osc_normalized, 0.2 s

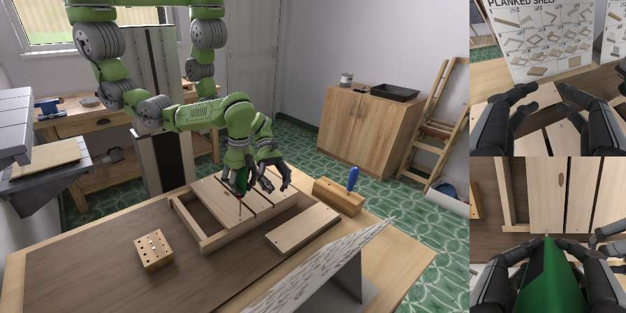R 534 31 226, 2 2 -100, -4 100 2, 18, tips 21 -16 144, 18 18 146, -18 16 145, -18 -17 145. L 567 160 185, 76 -29 -58, -36 -93 0, 30, tips 18 23 147, 18 -23 147, -18 -23 147, -18 23 147. Base. Camera 1023 -323 700, -71 48 -52, 57 82 -1

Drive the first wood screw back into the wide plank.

[0.000, 0.000, 0.000, 0.000, 0.000, 0.000, 0.95, 0.000, 0.000, 0.000, 0.000, 0.000, 0.000, 0.000, 0.000, 0.000, 0.000, 0.000, 0.000, 0.000, 0.000, 0.000, 0.000, 0.000, 0.000, 0.53, 0.000, 0.000, 0.000, 0.000, 0.000, 0.000, 0.000, 0.000, 0.000, 0.000, 0.000, 0.000, 0.000, 0.000, 0.000]
